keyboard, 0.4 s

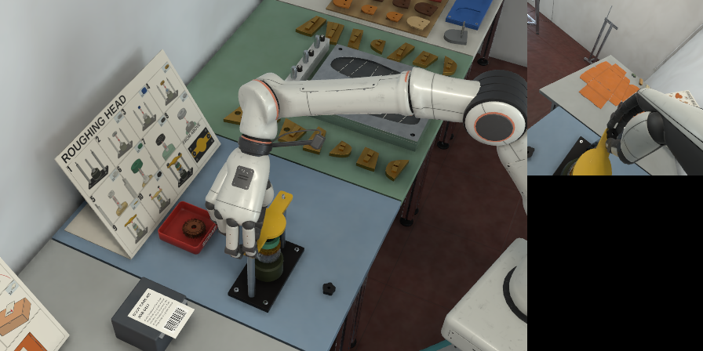R -24 1148 883, 2 100 0, -38 0 -92, 18, tips 19 48 176, 34 86 177, 8 88 177, -14 58 84, -30 58 76. Base. Camera 1350, 0 73 68, 100 0 0

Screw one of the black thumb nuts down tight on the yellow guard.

> s1 e34 x15 thumb 1 -3 1 middle 0 1 1 ring -1 2 -3 little -1 1 -3
